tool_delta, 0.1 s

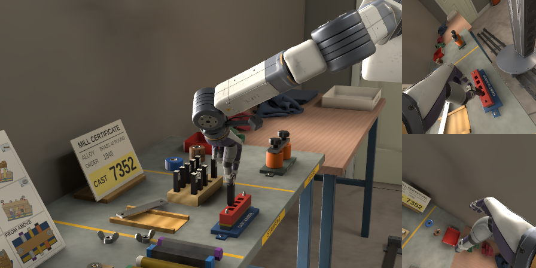R 9 38 1841, 0 100 0, -91 0 40, 96, tips 15 -12 123, 21 106 124, 4 106 125, -13 107 122, -28 104 102. L 70 476 1336, 1 100 3, -37 3 -93, 2, tips 15 -35 124, 16 -58 125, 6 -45 62, -10 -42 56, -22 -42 51. Camera 1460, 0 27 96, 100 0 0

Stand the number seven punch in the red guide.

R500500500 L500500501500500500498t501485495i502514495m500500500r500501501l500500500
